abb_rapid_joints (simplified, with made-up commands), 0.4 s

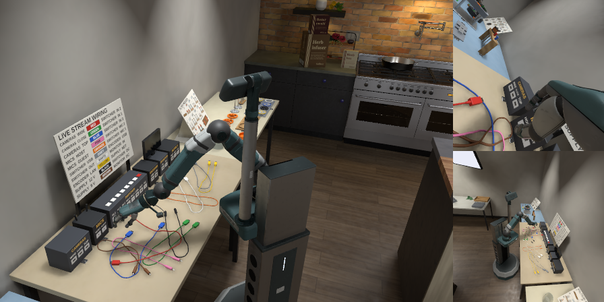R joints -78 35 107 -22 -14, 189 645 982, 23 36 -90, 0 93 37, 22, tips 15 21 125, 15 72 125, 7 43 75. Torso joints 647. Base. Camera -1113 870 2043, 77 -43 -48, -48 -88 3
MoveAbsJ [-78.1,35.0,106.9,-22.2,-14.2], v10, fine, tool0;
g_MoveTo 21.5;
Set_thumb [14.7,21.3,124.6];
Set_index [15.4,72.3,125.3];
Set_middle [6.5,43.3,74.5];
Set_torso [647.2];
Set_base [0.0,0.0,0.0];

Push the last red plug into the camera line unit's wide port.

MoveAbsJ [-78.4,35.1,106.9,-22.2,-14.1], v150, fine, tool0;
g_MoveTo 21.7;
Set_thumb [14.8,21.1,124.6];
Set_index [14.5,72.4,126.1];
Set_base [94.9,9.2,11.6];
